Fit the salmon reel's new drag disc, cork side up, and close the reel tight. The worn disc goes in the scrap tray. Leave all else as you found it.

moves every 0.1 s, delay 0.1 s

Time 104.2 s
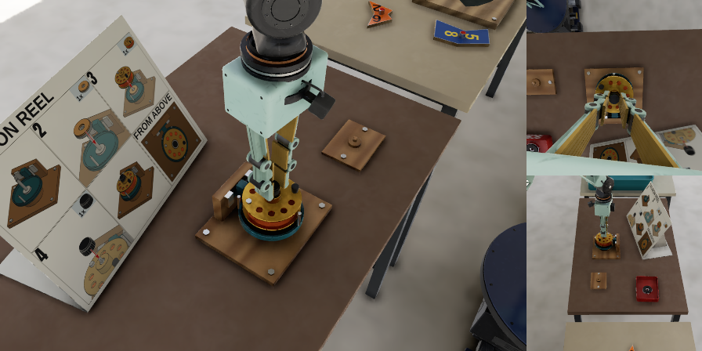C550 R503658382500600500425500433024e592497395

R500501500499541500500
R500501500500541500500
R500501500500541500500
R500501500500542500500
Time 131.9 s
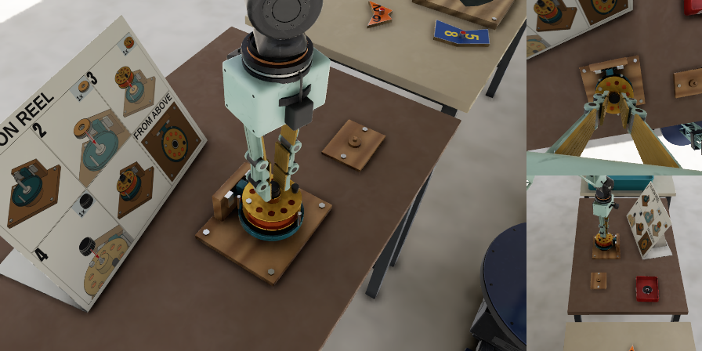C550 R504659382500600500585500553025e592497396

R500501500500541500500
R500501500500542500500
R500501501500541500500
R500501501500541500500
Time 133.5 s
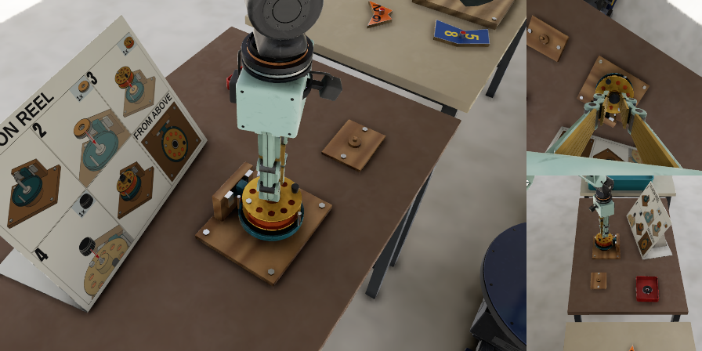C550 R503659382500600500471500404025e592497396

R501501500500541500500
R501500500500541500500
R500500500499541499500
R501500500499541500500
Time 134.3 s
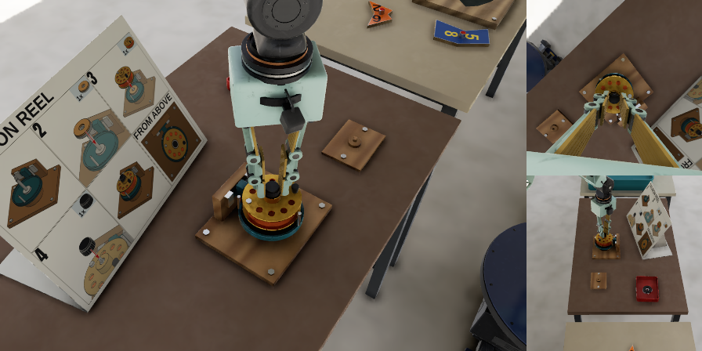C550 R503659383500600500400500494025e592497396

R500500500500541500500
R500500500499541500500
R500500500500541500500
R500500500500542500500
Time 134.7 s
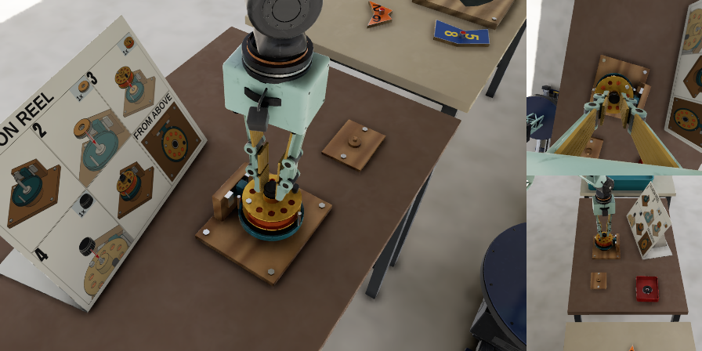C550 R504659383500600500414500552025e592497396

R500500500500542500500
R500500500499541500500
R500500500500535500500
R500500500500520500500
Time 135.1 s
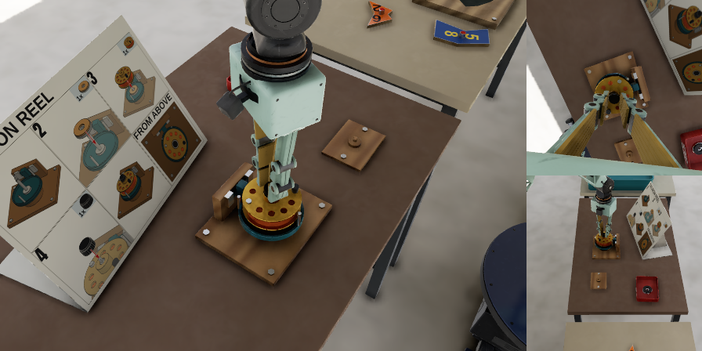C550 R504659382500600500458500591025e592497396

hold
hold
R500500500500500500512
hold
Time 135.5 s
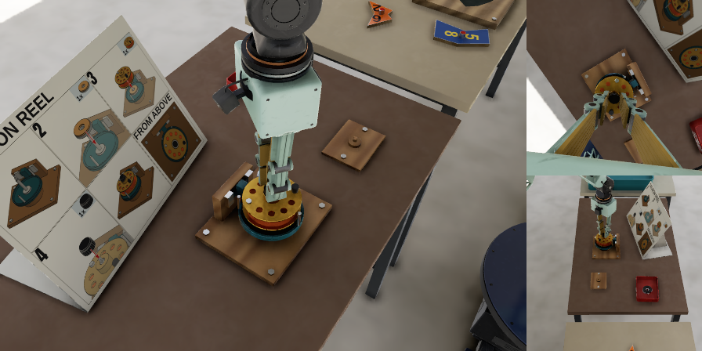C550 R504659382500600500469500595025e592497396

hold
hold
hold
hold
hold
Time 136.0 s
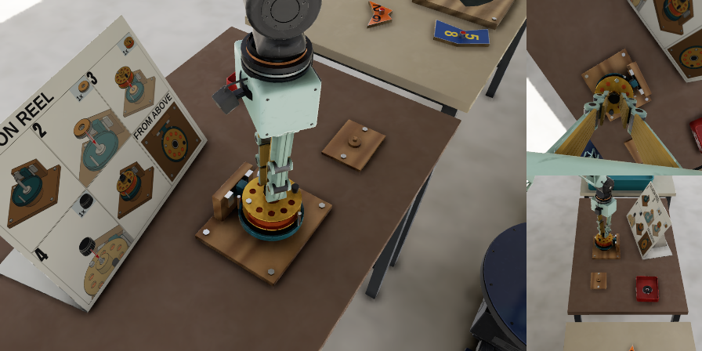C550 R504659382500600500469500595028e592497396

hold
R500500500500498500500
R500500500500486500500
R500500500500470500500
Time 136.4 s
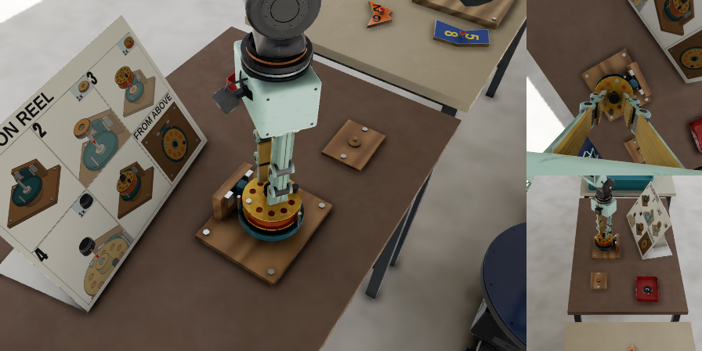C550 R504659383500600500466500594038e592497396

R500500500500461500500
R500500500500458500500
R500500500500458500500
R500500500500459500500
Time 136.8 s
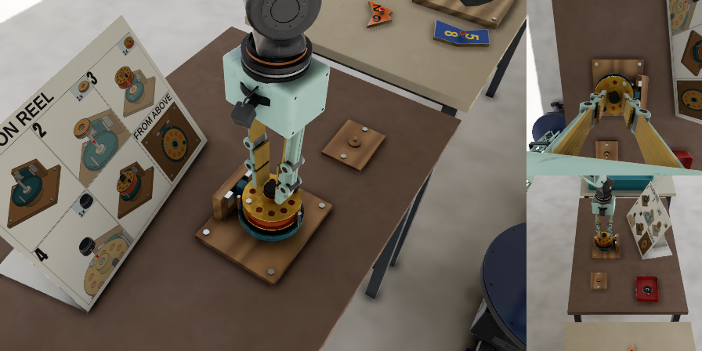C550 R504659383500600500421500561038e592497396

R500500500500459500500
R500500500500459500500
R500500500500458500500
R500500500500458500500
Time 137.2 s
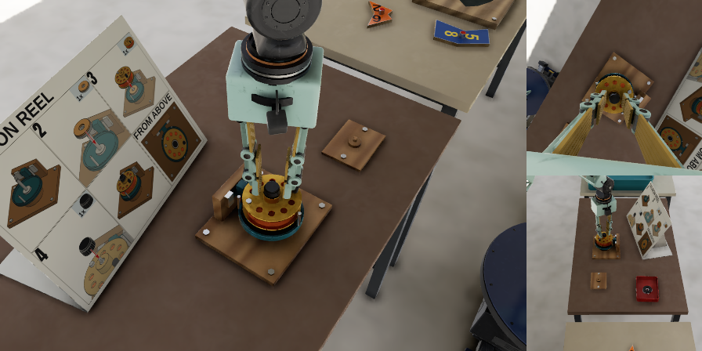C550 R504659383500600500400500506038e592497396

R500500500500459500500
R500500500500459500500
R500500500500459500500
R500500500500459500500
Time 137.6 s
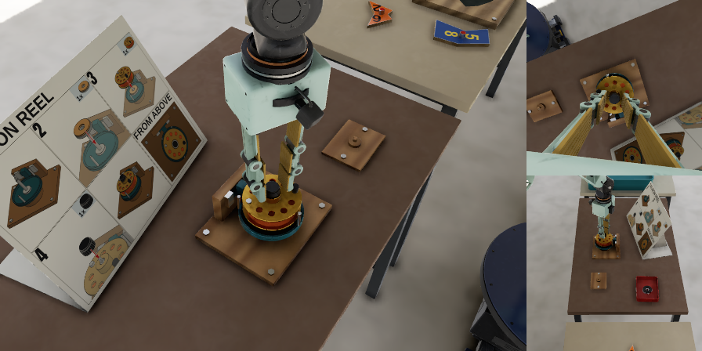C550 R504659383500600500419500441038e592497396

R500500500500462500500
R500500500500477500500
hold
hold
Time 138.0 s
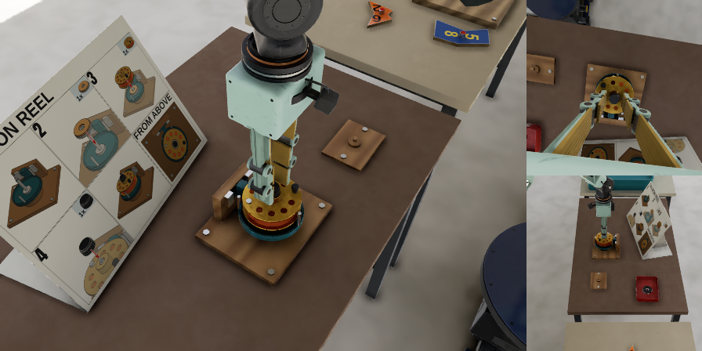C550 R504659382500600500445500416038e592497396

R500500500500501500462
hold
hold
hold
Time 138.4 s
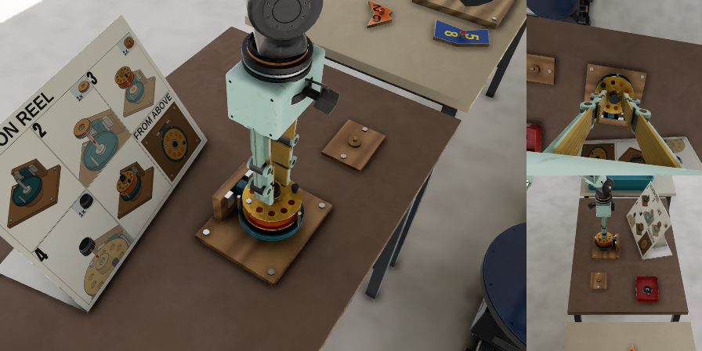C550 R504659383500600500444500417034e592497396

hold
hold
hold
hold
R500500500500516500500
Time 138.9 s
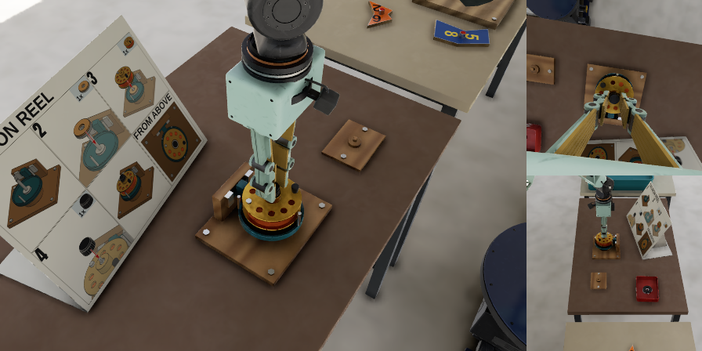C550 R504659382500600500444500417025e592497396

R500500500500533500500
R500500500500542500500
R500500500499541500500
R500500500499541500500
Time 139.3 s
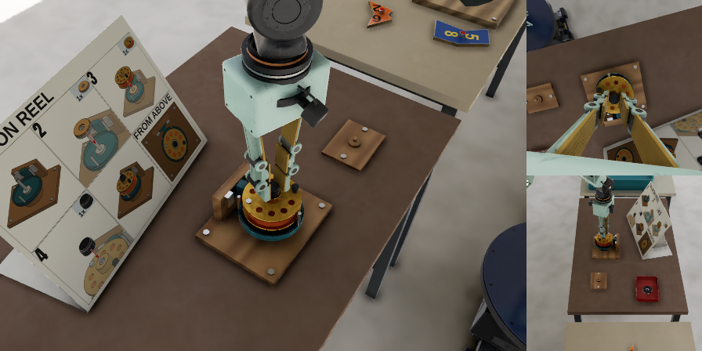C550 R503659382500600500413500451025e592497395

R500500500500541500500
R500500500500541500500
R500500500500541500500
R500500500499542500500
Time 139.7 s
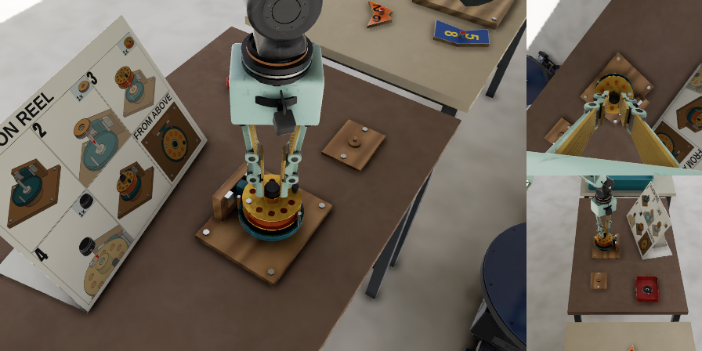C550 R503659382500600500400500508025e592497396

R500500500500542500500
R500500500500542500500
R500500500500542500500
R500500500500541500500
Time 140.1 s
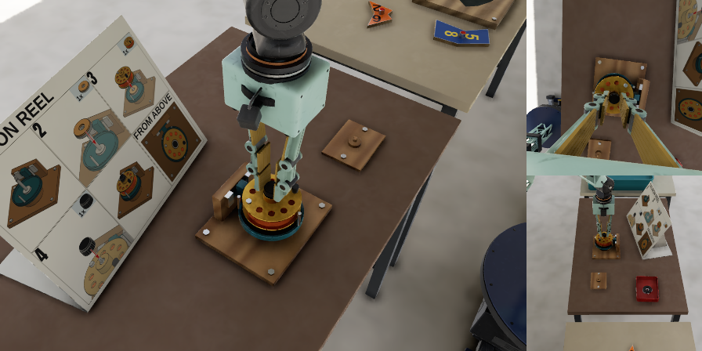C550 R503659382500600500423500564025e592497396

R500500500500528500500
hold
R500500500500503500500
hold
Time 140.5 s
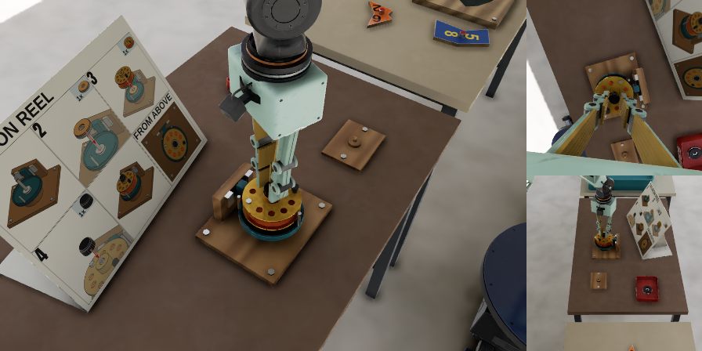C550 R504659382500600500447500585025e592497396

R500500500500501500520
hold
hold
hold
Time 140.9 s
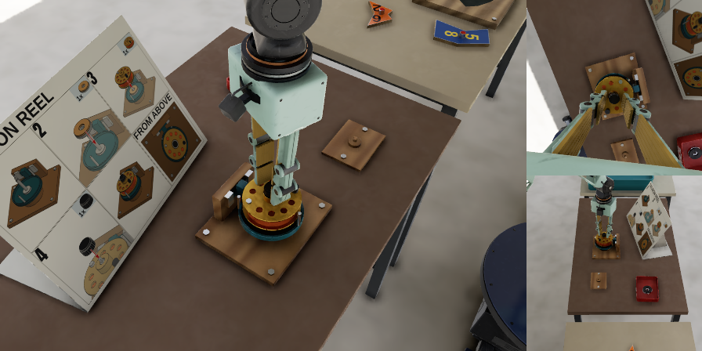C550 R504659382500600500447500585044e592497396

R500499500
R500491500
R500480500500500501535
R503468501499500506500
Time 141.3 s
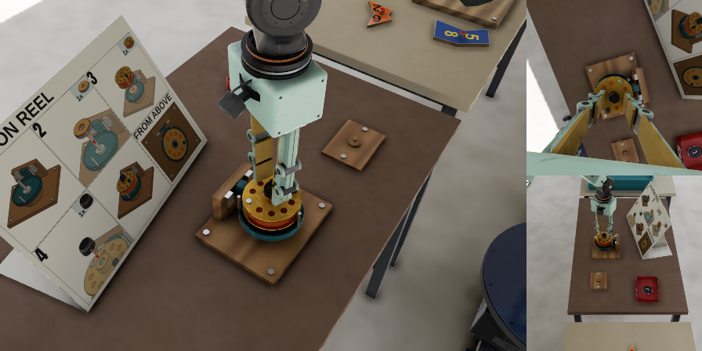C550 R503657382500600500448500585045e592496396

R508461501498500512500
R516457502498500516500
R523457503498500517500
R525465504498500514500
